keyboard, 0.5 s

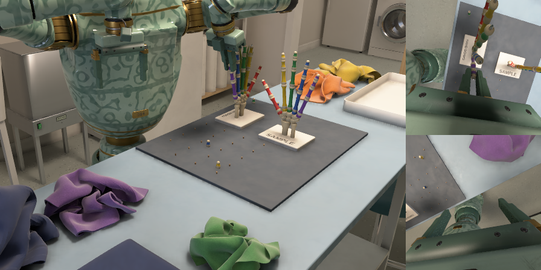R -198 351 1065, 0 100 0, -83 0 -56, 110. L 93 381 1305, 21 95 23, 76 -1 -65, 12. Base. Camera 1391, 1 43 90, 100 -2 0

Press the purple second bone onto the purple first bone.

L> z16
